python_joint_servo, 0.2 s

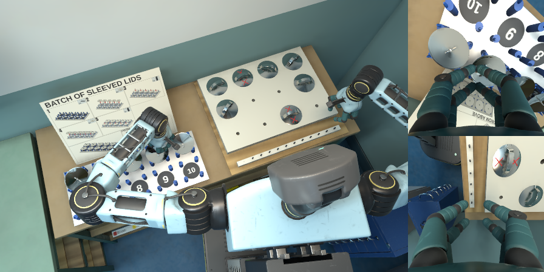R joints 60 74 -56 121 86 -98 30, 400 -301 1007, 0 0 -100, 97 26 0, 25, tips 19 -21 131, 19 21 131, -19 20 131, -19 -21 131. L joints 54 85 -69 123 80 -79 -7, 370 340 921, 0 -1 -100, -71 71 -1, 0, tips 19 8 130, 19 -8 131, -19 -6 130, -19 5 130. Torso joints 732. Base. Camera -45 227 2057, 36 -3 -93, -10 -100 0
right.servo_j([1.049, 1.291, -0.977, 2.117, 1.494, -1.715, 0.519])
right.gripper.move(0.025)
right.move_thumb(0.019, -0.021, 0.131)
right.move_index(0.019, 0.021, 0.131)
right.move_middle(-0.019, 0.020, 0.131)
right.move_ring(-0.019, -0.021, 0.131)
left.servo_j([0.950, 1.484, -1.196, 2.153, 1.400, -1.386, -0.114])
left.gripper.move(0.000)
left.move_thumb(0.019, 0.008, 0.130)
left.move_index(0.019, -0.008, 0.131)
left.move_middle(-0.019, -0.006, 0.130)
left.move_ring(-0.019, 0.005, 0.130)
torso.move(0.732)
base.move(0.000, 0.000, 0.000)

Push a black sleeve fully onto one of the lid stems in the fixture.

right.servo_j([1.049, 1.289, -0.977, 2.116, 1.492, -1.716, 0.520])
right.move_ring(-0.019, -0.021, 0.132)
left.servo_j([0.910, 1.692, -1.209, 2.062, 1.499, -1.272, -0.392])
left.move_thumb(0.019, -0.003, 0.125)
left.move_index(0.019, 0.010, 0.121)
left.move_middle(-0.019, 0.011, 0.122)
left.move_ring(-0.019, -0.012, 0.121)
